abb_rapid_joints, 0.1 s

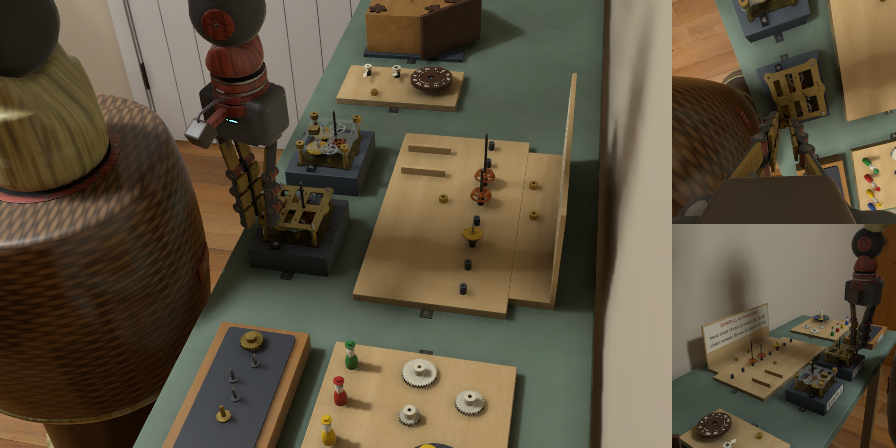R joints 6 -13 42 132 0 20 -71, 302 -26 74, 0 0 -100, 91 -42 0, 16. Torso joints 215. Camera 499 -851 744, -10 76 -64, 100 6 -8
MoveAbsJ [5.8,-13.3,42.0,131.6,0.4,19.6,-71.0], vmax, fine, tool0;
g_MoveTo 16.2;
Set_torso [214.6];

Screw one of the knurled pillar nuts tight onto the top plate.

MoveAbsJ [5.8,-13.2,42.0,131.4,0.2,19.7,-97.8], vmax, fine, tool0;
g_MoveTo 7.2;
